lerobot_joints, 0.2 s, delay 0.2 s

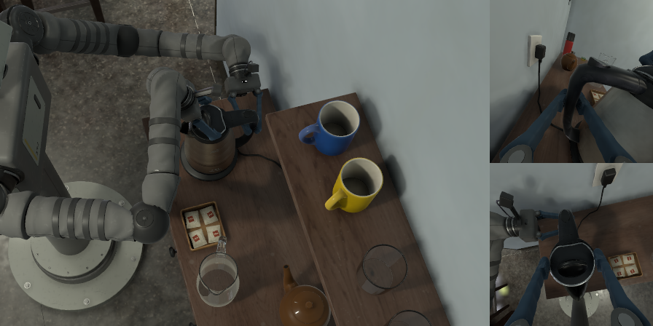R joints 93 11 -83 100 -146 110 39, 541 76 257, 42 10 -90, 24 -97 0, 93. L joints 40 23 -22 67 -99 83 -92, 666 96 147, 22 -95 -21, -96 -25 13, 12. Camera 550 -735 1903, 5 38 -92, 100 -1 5
{"right_j1.pos": 93.1, "right_j2.pos": 10.7, "right_j3.pos": -82.9, "right_j4.pos": 100.1, "right_j5.pos": -145.8, "right_j6.pos": 110.1, "right_j7.pos": 38.8, "right_grip.pos": 75, "left_j1.pos": 39.9, "left_j2.pos": 22.9, "left_j3.pos": -22.3, "left_j4.pos": 66.7, "left_j5.pos": -98.6, "left_j6.pos": 83.4, "left_j7.pos": -91.7, "left_grip.pos": 10}

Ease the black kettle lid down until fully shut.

{"right_j1.pos": 93.5, "right_j2.pos": 11.2, "right_j3.pos": -85.3, "right_j4.pos": 101.1, "right_j5.pos": -144.1, "right_j6.pos": 107.4, "right_j7.pos": 41.3, "right_grip.pos": 68, "left_j1.pos": 40.0, "left_j2.pos": 22.9, "left_j3.pos": -22.3, "left_j4.pos": 66.3, "left_j5.pos": -98.4, "left_j6.pos": 83.7, "left_j7.pos": -91.5, "left_grip.pos": 0}
